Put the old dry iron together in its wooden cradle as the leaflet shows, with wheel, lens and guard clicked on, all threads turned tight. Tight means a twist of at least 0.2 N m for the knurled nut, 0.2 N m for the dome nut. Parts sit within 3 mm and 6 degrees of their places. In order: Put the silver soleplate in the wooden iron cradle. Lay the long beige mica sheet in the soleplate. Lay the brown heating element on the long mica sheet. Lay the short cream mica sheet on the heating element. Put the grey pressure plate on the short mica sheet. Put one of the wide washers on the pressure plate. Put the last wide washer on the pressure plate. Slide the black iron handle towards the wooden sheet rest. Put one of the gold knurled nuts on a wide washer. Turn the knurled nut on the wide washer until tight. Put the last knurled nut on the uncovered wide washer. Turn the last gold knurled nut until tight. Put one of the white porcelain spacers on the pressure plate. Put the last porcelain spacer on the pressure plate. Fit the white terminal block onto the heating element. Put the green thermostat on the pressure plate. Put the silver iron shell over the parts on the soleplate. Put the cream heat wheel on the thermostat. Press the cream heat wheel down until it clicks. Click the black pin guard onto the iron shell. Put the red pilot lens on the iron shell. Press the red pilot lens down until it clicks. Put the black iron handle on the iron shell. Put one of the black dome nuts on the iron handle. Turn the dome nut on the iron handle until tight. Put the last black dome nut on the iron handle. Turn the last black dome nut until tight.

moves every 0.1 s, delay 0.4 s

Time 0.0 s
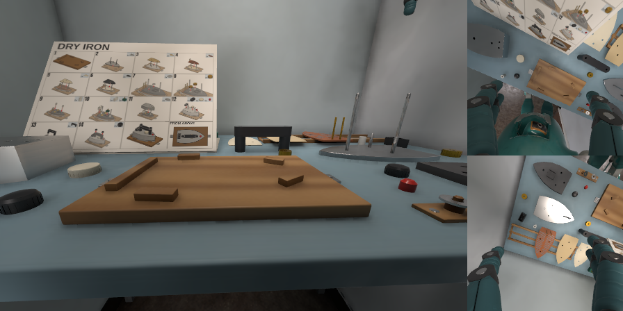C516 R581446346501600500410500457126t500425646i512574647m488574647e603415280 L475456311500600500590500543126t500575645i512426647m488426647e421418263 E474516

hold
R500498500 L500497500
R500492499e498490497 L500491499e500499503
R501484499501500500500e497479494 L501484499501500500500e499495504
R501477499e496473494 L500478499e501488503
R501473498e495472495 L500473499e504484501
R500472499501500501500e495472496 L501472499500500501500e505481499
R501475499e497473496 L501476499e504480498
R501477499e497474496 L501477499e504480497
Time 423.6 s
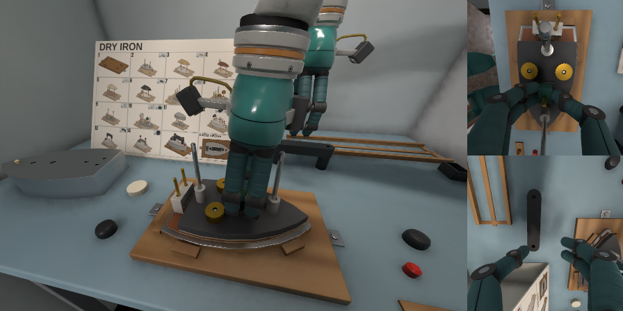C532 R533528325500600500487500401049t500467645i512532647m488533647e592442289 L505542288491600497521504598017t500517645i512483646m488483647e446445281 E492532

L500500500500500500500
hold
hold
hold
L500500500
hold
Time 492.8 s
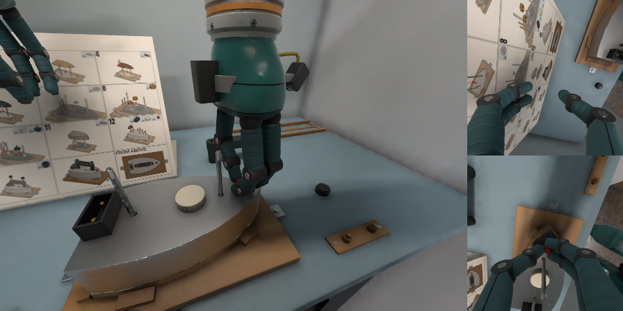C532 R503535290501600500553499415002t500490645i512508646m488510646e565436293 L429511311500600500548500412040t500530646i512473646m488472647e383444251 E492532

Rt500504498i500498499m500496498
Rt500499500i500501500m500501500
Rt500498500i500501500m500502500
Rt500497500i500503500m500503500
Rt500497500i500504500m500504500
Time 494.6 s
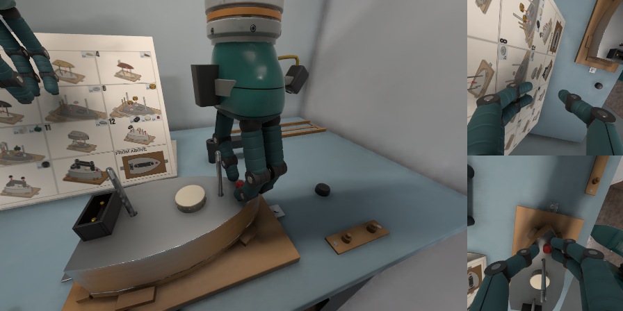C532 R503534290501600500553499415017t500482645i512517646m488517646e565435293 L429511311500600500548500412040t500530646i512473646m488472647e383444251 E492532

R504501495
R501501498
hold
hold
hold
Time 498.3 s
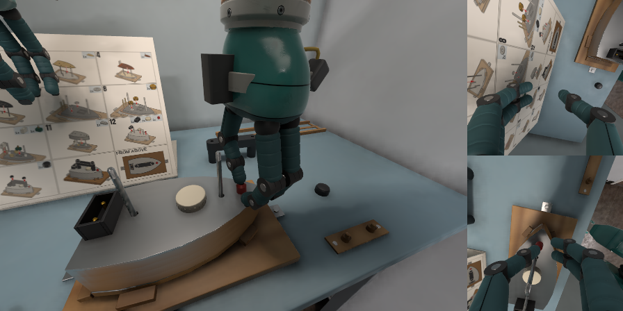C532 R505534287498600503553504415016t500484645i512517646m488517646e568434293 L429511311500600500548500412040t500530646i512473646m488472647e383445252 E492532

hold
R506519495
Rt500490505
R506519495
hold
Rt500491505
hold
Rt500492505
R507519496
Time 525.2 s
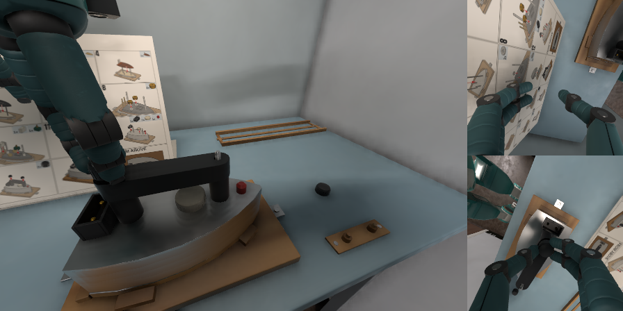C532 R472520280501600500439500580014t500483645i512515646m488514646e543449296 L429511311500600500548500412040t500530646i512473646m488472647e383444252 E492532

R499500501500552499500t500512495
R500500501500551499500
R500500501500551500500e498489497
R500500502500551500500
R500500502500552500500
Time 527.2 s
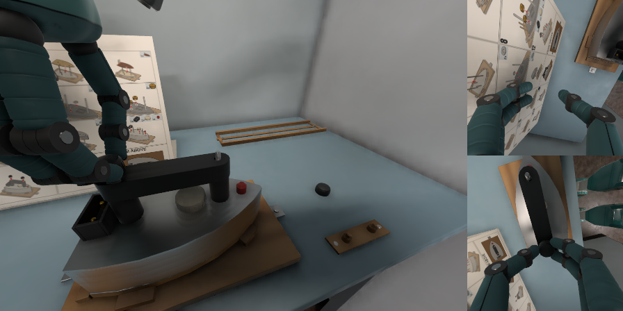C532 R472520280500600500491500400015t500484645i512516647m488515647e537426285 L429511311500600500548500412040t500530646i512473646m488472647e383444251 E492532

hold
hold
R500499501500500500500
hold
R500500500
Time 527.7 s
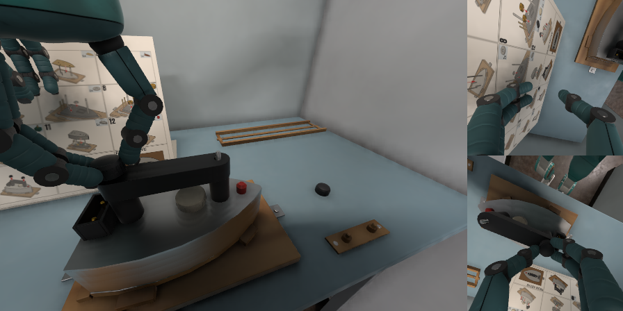C532 R472520280500600500425500434015t500484645i512516647m488515647e534421281 L429511311500600500548500412040t500530646i512473646m488472647e383444252 E492532

hold
hold
Rt500509497m500491496
hold
hold
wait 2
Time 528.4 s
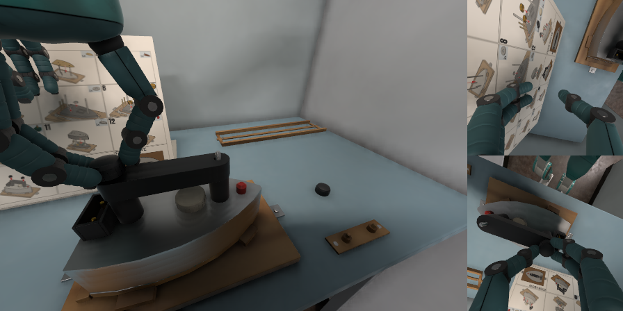C532 R472520280500600500425500434015t500483645i512516647m488515646e534420280 L429511311500600500548500412040t500530646i512473646m488472647e383444251 E492532

Rm500492497
R500499501500496500500t500504499i500496499m500496499
R500499502500489500500t500499500i500501500m500501500
R500499502500472500500t500498500i500502500m500502500
R500500501500455500500t500497500i500502500m500503500
R500500500500447500500
R500500500500445500500t500499500
R500500500500445501500i500500499
R499500500500445501500m500500499
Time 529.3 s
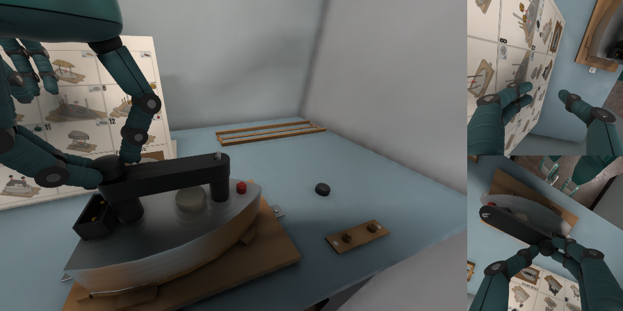C532 R472520280500600500449500414019t500482645i512519647m488517647e536424284 L429511311500600500548500412040t500530646i512473646m488472647e383444251 E492532

R500500500500445500500
R499500499500445500500e503511506
R499500499500446500500
R499500499501446501500
R500501499500446501500
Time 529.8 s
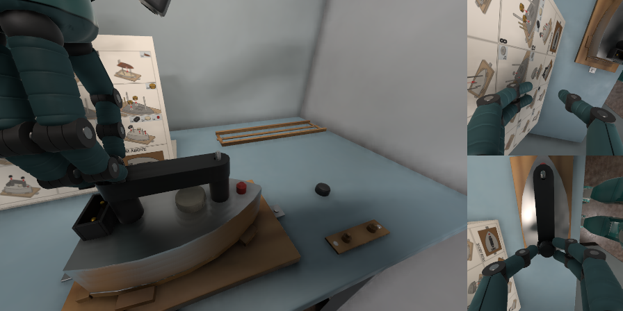C532 R471520280500600500547500412022t500480645i512520646m488519647e540433290 L429511311500600500548500412040t500530646i512473646m488472647e383444251 E492532

R500500499500445500500m500501500
R500500499500445500500t500499500e501509503
R500500499500445500500
R500500499500445501500
R501501499500446501500
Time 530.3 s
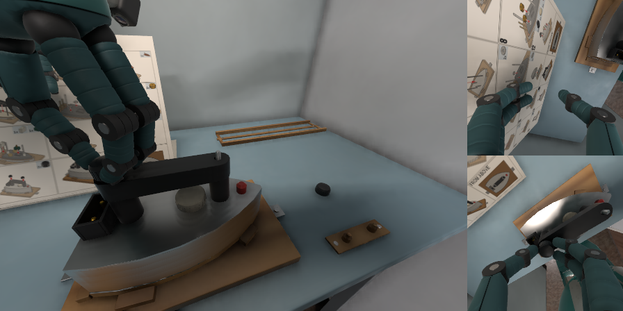C532 R471520280500600500600500495022t500480645i512520646m488519646e541440293 L429511311500600500548500412040t500530646i512473646m488472647e383444251 E492532

R501500500500446500500
R501500499500445500500e501506502
R500500499500445501500
R500500500500445501500
R501500500500445500500
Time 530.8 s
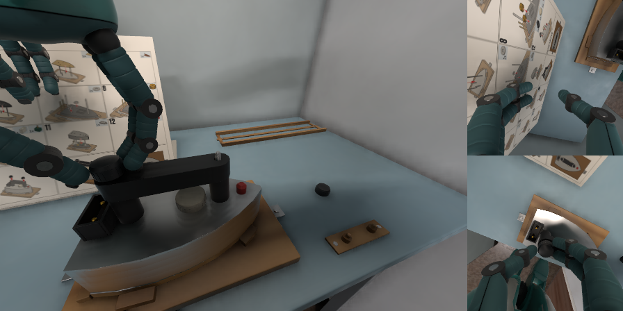C532 R472520280500600500555500583023t500479645i512520646m488520646e542446295 L429511311500600500548500412040t500530646i512473646m488472647e383444251 E492532

R501500500500445500500t500499500
R500500500500446501500
R501500500500445501500e502504501
R501500501501445500500
R500500501501449500500
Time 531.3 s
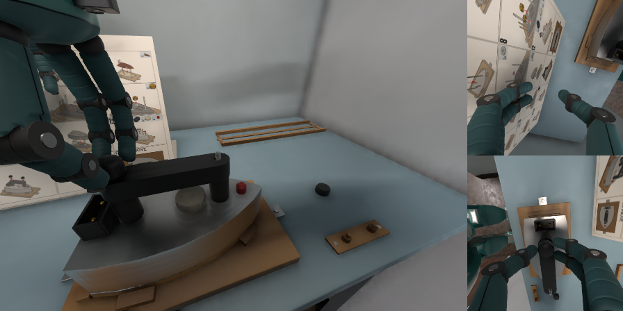C532 R472520280500600500456500590023t500479645i512520646m488520646e543450296 L429511311500600500548500412040t500530646i512473646m488472647e383444251 E492532

R500501500500469500500
R500500500500489500500
R500499500500498500500
hold
Rt500503500i500496500m500497500
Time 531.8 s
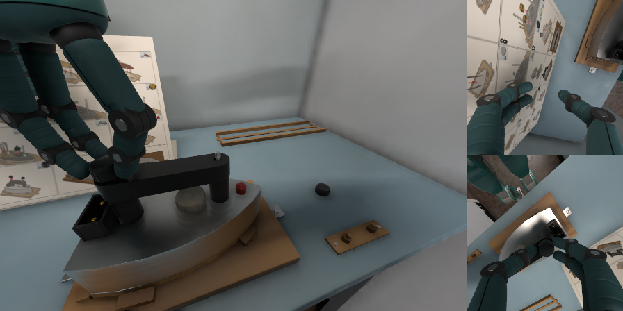C532 R472520280500600500401500516024t500478645i512520646m488520646e544453297 L429511311500600500548500412040t500530646i512473646m488472647e383445251 E492532

R500500501t500504500m500496500
R500500501500501500500t500504500i500496500
R500500501499504500500t500504500i500501500m500496500
R500500500500511500500t500499500i500501500m500496500
R500500500500528500500m500495500
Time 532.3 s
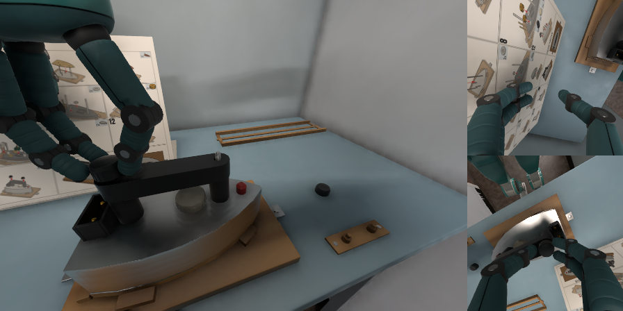C532 R472520280500600500401500511020t500480645i512518646m488518646e544453296 L429511311500600500548500412040t500530646i512473646m488472647e383445251 E492532

R500500499500545500500t500503499i500496499m500499499
R500500499500553500500t500509497i500494498m500497498e499492498
R500500499500554500500t500510497i500493498m500496498
R499500500500554500500
R499500500500555500500t500507498
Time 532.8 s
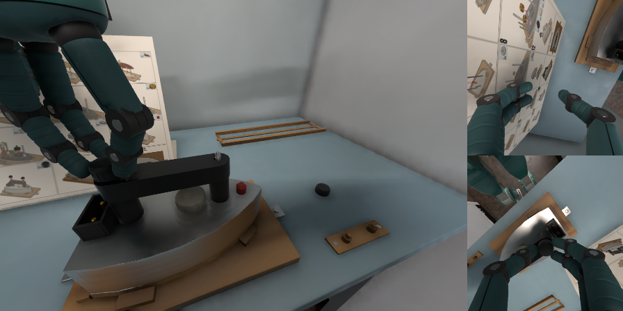C532 R472520280500600500413500550019t500480645i512518647m488515647e544452296 L429511311500600500548500412040t500530646i512473646m488472647e383444251 E492532

R498500501500555500500e497490498
R498499501499555500500t500509497m500495498
R499499501500555500500i500494498
R499499501500555499500t500511496m500494498
R499500502500555499500i500493498e497489496
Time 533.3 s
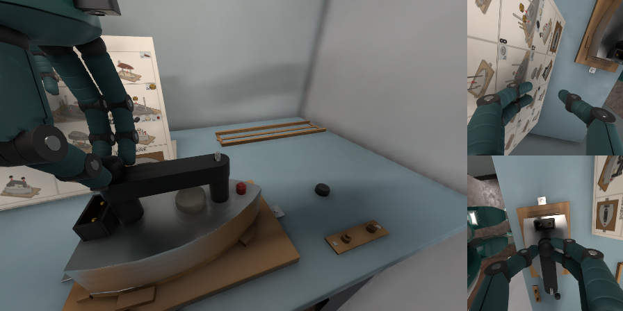C532 R472520280500600500498500600016t500482645i512516646m488515646e543448295 L429511311500600500548500412040t500530646i512473646m488472647e383444251 E492532

R499499502500555500500
R499499502500555500500
R499499503500555500500
R500499503500555499500e497487494
R500499503500555499500
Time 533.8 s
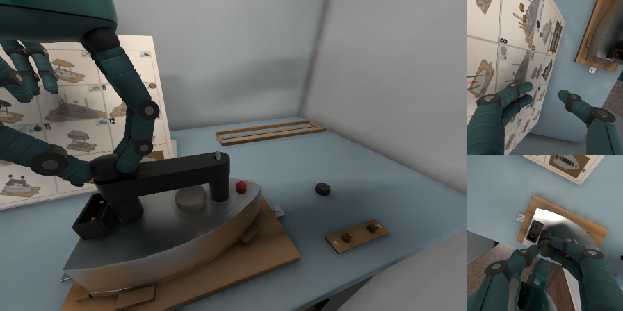C532 R471520280500600500585500553015t500483645i512516646m488515646e542442294 L429510311500600500548500412040t500530646i512473646m488472647e383444252 E492532

R501499503501555499500
R501500503500555500500
R501499503500555500500
R502499503500555499500e496484492
R502499502500555499500
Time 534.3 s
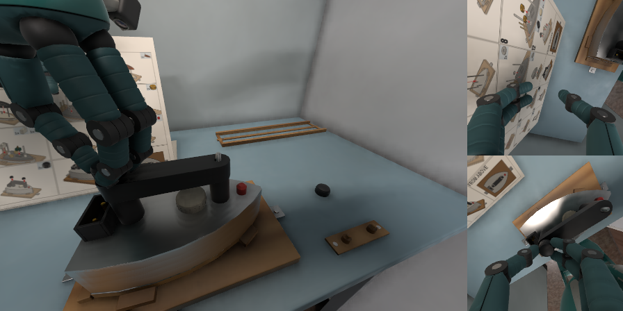C532 R471521280500600500589500454015t500483645i512516647m488515646e540437291 L429511311500600500548500412040t500530646i512473646m488472647e384445251 E492532

R502499502500555499500
R502499502500555500500
R502499501500555500500
R502499501500554499500
R501499501500551499500
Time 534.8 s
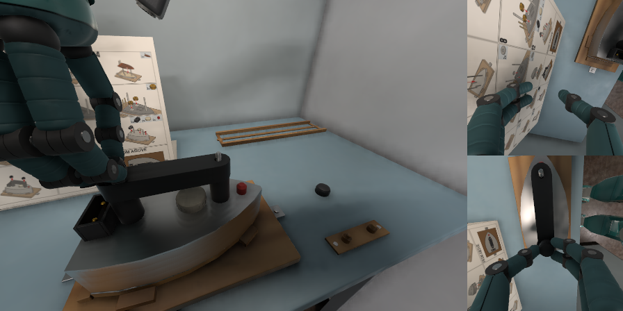C532 R471521280500600500506500400015t500484645i512517647m488516646e538429287 L429511311500600500548500412040t500530646i512473646m488472647e384445251 E492532

R501499501500532500500t500508497i500491497m500492497
hold
R500499501500502500500
hold
hold
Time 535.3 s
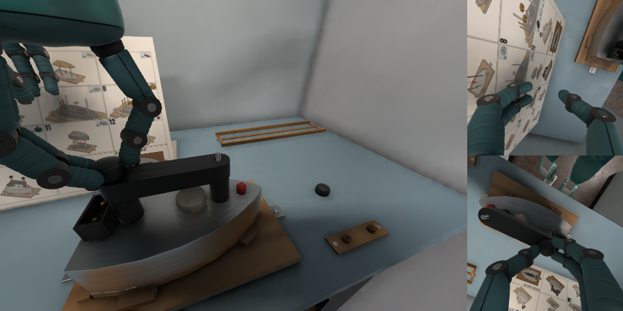C532 R472521280500600500426500433015t500484645i512517647m488516646e535423282 L429511311500600500548500412040t500530646i512473646m488472647e384445251 E492532

R500499501500495500500t500506497i500493497m500494498
R500499501501488500500t500502499i500498499m500498499
R500499501501471500500t500499500i500501500m500501500
R500499501500454500500t500498500i500502500m500502500
R500499501500447500500t500497500i500503500m500503500
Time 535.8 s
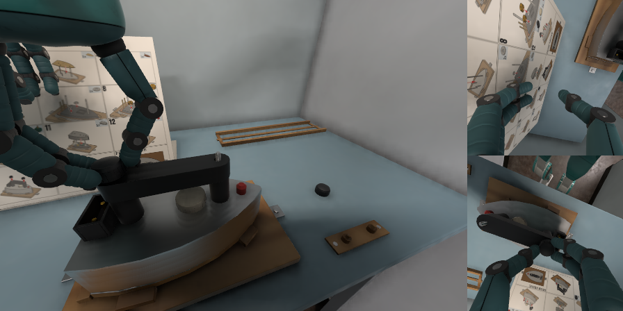C532 R472521280500600500427500432015t500484645i512517647m488516646e535423282 L429511311500600500548500412040t500530646i512473646m488472647e383445251 E492532

R500500500500446500500
R500500499500445500500e506513509
R500500499500445500500i500499500
R500500499500445500500
R499500500500445500500
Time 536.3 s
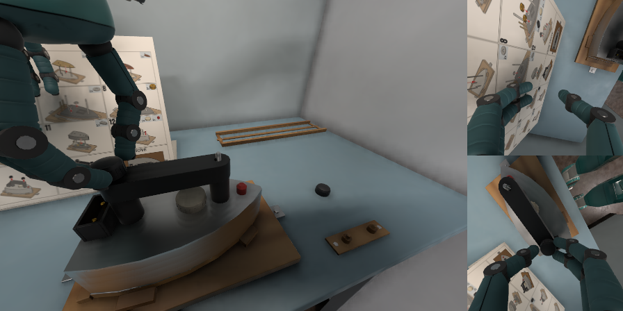C532 R472520281500600500497500400022t500481645i512522647m488520647e538429287 L429511311500600500548500412040t500530646i512473646m488472647e383445251 E492532

R499501499500445500500
R500501499500445501500e503510505
R500500499500445501500
R500499499500446500500t500499500
R500500498500445500500
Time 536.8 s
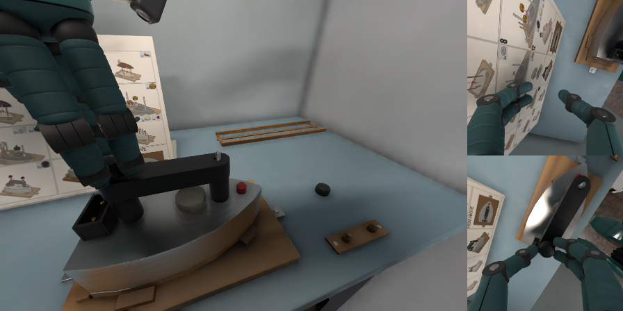C532 R471520280500600500585500447023t500480645i512521647m488520647e540437291 L429511311500600500548500412040t500530646i512473646m488472647e383444251 E492532

R500500499500445501500
R500500499500445501500
R500500499500445500500e501507502
R501501499500445500500
R501500500500446501500
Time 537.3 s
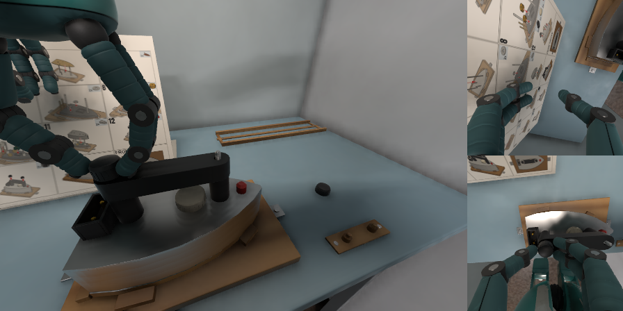C532 R471520280500600500589500546024t500479645i512521647m488520647e542443294 L429511311500600500548500412040t500530646i512473646m488472647e383444251 E492532

R501500500500446501500
R501499500500445501500
R501500500501445500500e500505501
R500500500501445500500
R500500500500445500500
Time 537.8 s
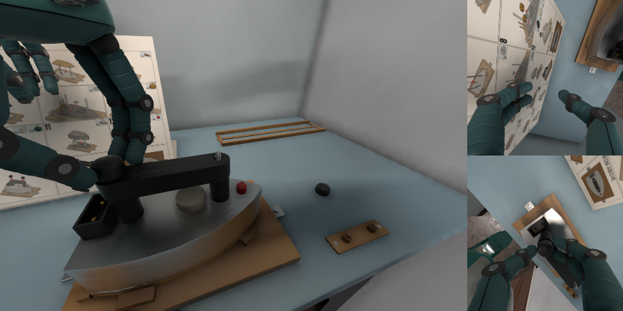C532 R472520280500600499507501600024t500479645i512521647m488520647e543448295 L429511311500600500548500412040t500530646i512473646m488472647e383444251 E492532

R501501501500446500500
R500500501500446501500
R500500500500449500500t500499500e501503501
R500500500500468500500
R500500500500489500500
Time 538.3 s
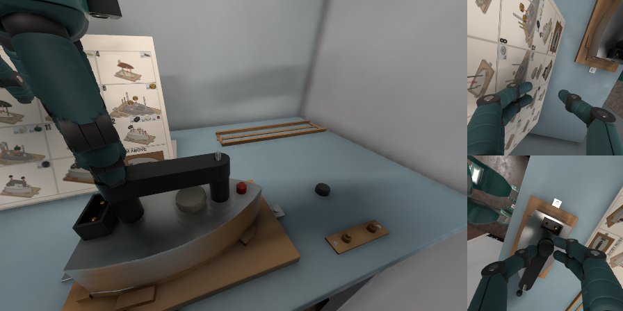C532 R472520280500600500418500557024t500479645i512521647m488520647e544452296 L429511311500600500548500412040t500530646i512473646m488472647e383444251 E492532

hold
R500500500500500500500
Rt500503500i500495499m500496500
Rt500504500i500494499m500495500
R500500500
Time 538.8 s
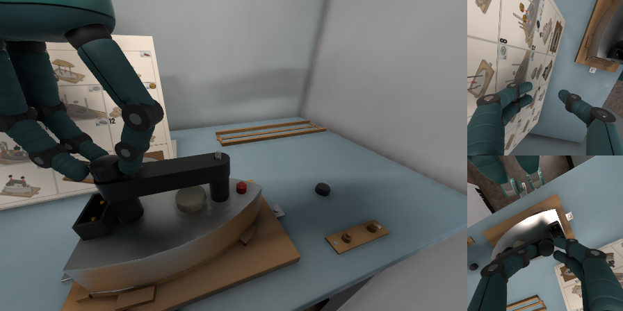C532 R472520280500600500401500511025t500478645i512521647m488520647e544453297 L429511311500600500548500412040t500530646i512473646m488472647e383444251 E492532

Rt500504500i500499500m500495500
Rt500502499i500498499m500498499
Rt500506498i500495498m500496498
Rt500508496i500492497m500494497
Rt500506498i500494498m500495498
R500500500500501500500t500506498m500495498
R500500500500504500500
R500500500500510500500
R500499500500528500500
R500499499500546500500
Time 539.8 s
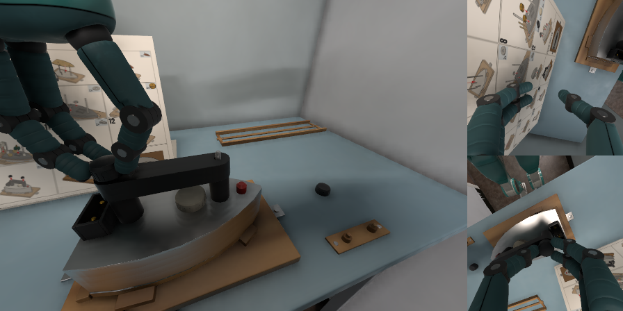C532 R472520280500600500401500511017t500482645i512517646m488516646e544453297 L429511311500600500548500412040t500530646i512473646m488472647e383444251 E492532

R500500499500553500500
R500500500500554500500e499491498
R499499500500555500500
R499499500500555500500t500507497i500494498m500494498
R499500500499555500500t500508497
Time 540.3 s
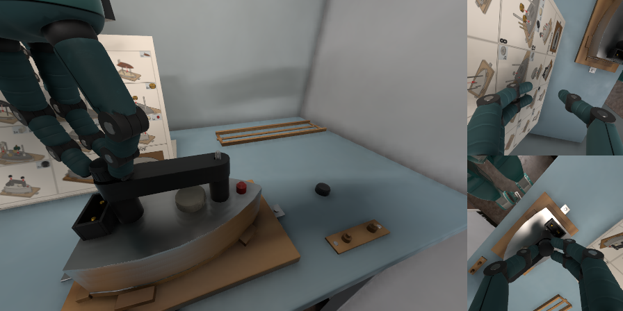C532 R472520280500600500419500558017t500482645i512516646m488516646e544452296 L429511311500600500548500412040t500530646i512473646m488472647e383444251 E492532

R499500501499554500500
R499499501500555499500e497489496
R499499501500555499500t500509497i500494498
R499499501500555500500t500510496i500493498m500493498
R499500502500554500500
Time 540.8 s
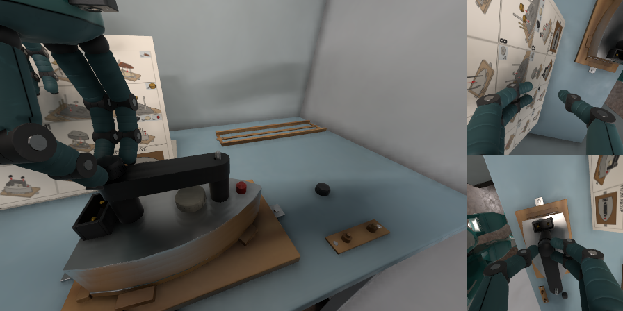C532 R472520280500600499508501600016t500482645i512516646m488515646e543448295 L429511311500600500548500412040t500530646i512473646m488472647e383444251 E492532

R499499502500555499500e497487496
R500499502500555499500
R500499502501555500500
R500499503501554500500
R500499503500554499500
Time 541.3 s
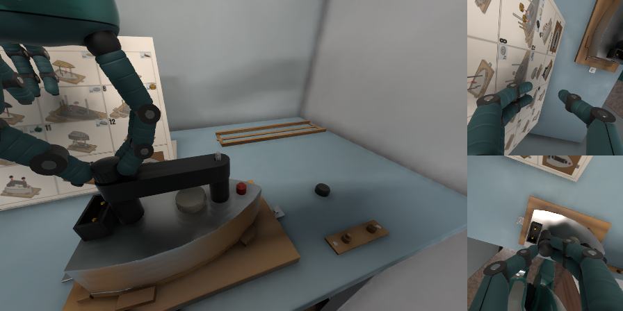C532 R471521280500600499590500544016t500482645i512515646m488515646e542442293 L429511311500600500548500412040t500530646i512473646m488472647e383445251 E492532

R501499502500555499500e496486494
R501499503500555500500
R501499502500555500500
R502499502500555500500
R502499502500555499500
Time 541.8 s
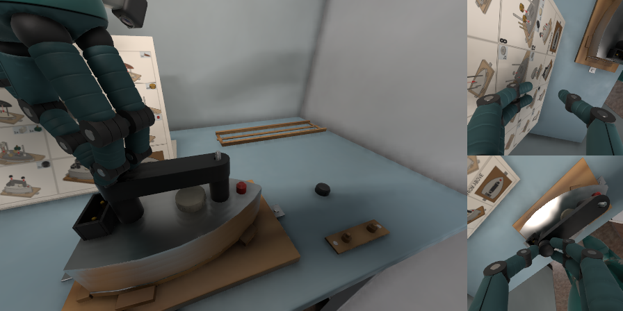C532 R471520280500600500584500445016t500483645i512516646m488516646e540436291 L429511311500600500548500412040t500530646i512473646m488472647e383445252 E492532

R502499502500555499500e494483489
R501499502500555499500
R502499501500555500500
R501500501500551500500t500508498i500491497m500490497
R501499501500532499500
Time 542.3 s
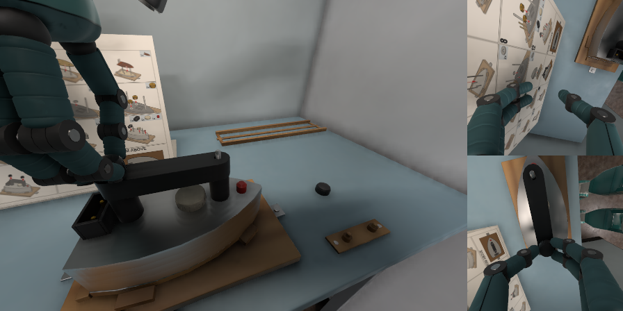C532 R472520280500600500496500400016t500483644i512516647m488516647e538428287 L429510311500600500548500412040t500530646i512473646m488472647e383444252 E492532

hold
R500499502500502500500
hold
R501499502501499500500t500506498i500493498m500493498
R500500501501495500500t500502499i500498499m500498499
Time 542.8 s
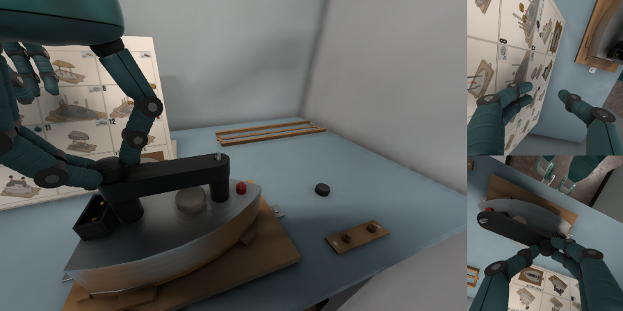C532 R472521280500600500425500433016t500483645i512517647m488516647e535423283 L429511311500600500548500412040t500530646i512473646m488472647e383445252 E492532

R500500501500489500500t500499500i500501500m500501500
R500500501500471500500t500498500i500502500m500502500
R500500501500454500500t500497500i500503500m500503500
R500500500500447500500
R500500500500445500500
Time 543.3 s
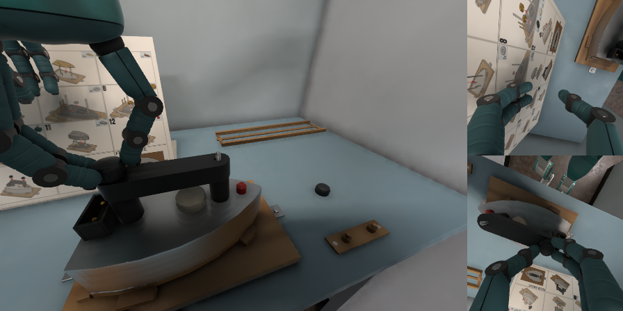C532 R472521280500600500428500431017t500483645i512518647m488517647e535423283 L429511311500600500548500412040t500530646i512473646m488472647e383445252 E492532

R500500500500445500500
R499500500500445500500
R499500499500445500500e503511506
R500501499500446500500
R500500499500446500500
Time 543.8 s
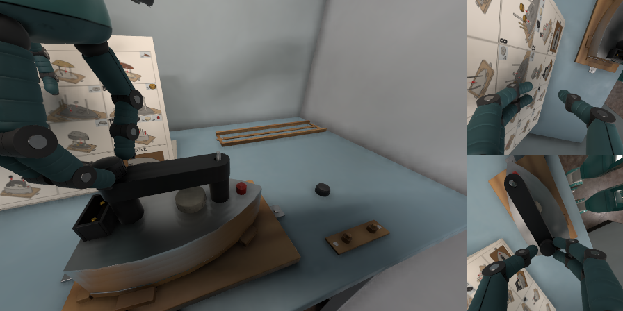C532 R472520281500600500508500400024t500480645i512521647m488520647e539432289 L429511311500600500548500412040t500530646i512473646m488472647e383445251 E492532

R500500499500445501500
R499500499500445501500t500499500i500499499
R499500499500446500500e501509503
R500500499500445500500
R500500499500445501500
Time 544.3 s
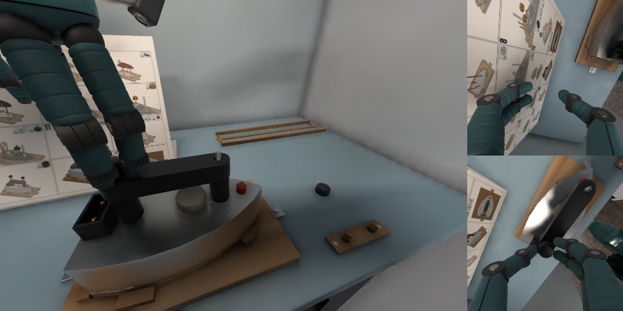C532 R471520280500600500590500456024t500480645i512521647m488520647e541439292 L429511311500600500548500412040t500530646i512473646m488472647e383444251 E492532

R501501499500445501500
R501500500501445500500
R500500499500445500500e501506502
R500500499500445500500
R501500500500445501500
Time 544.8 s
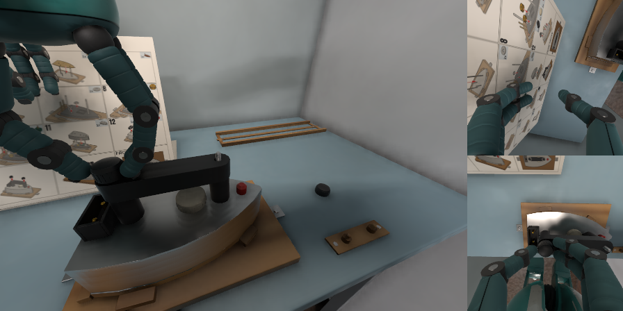C532 R471521280500600500584500554024t500479645i512520646m488520647e543445294 L429511311500600500548500412040t500530646i512473646m488472647e383445251 E492532

R501500500500445501500
R501500500500445500500
R500500500500446500500
R500500500500446500500e501505501
R500500500500445501500
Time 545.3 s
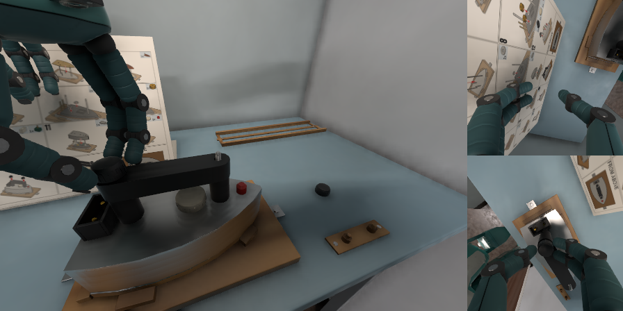C532 R472521280500600500496500600024t500479645i512520646m488520647e544449296 L429511311500600500548500412040t500530646i512473646m488472647e383445251 E492532

R501500501500445501500
R501501501500449500500
R500500501500468500500
R500500500500489500500
hold
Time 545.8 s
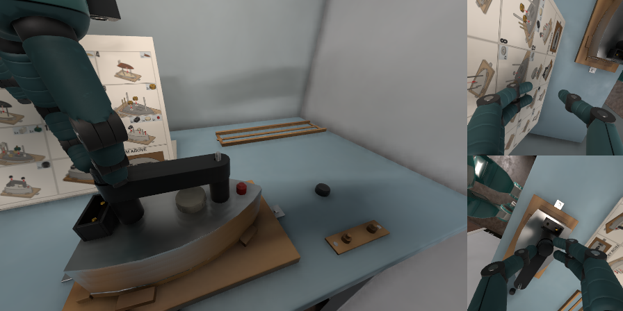C532 R472521280500600500412500548024t500479645i512520646m488520647e544453297 L429511311500600500548500412040t500530646i512473646m488472647e383445251 E492532

hold
R500500500t500504500i500497500m500495499
R500500500501501500500i500496500m500494499
R500500500501504500500t500504500i500496500
R500500500500511500500t500499500i500501500m500495500
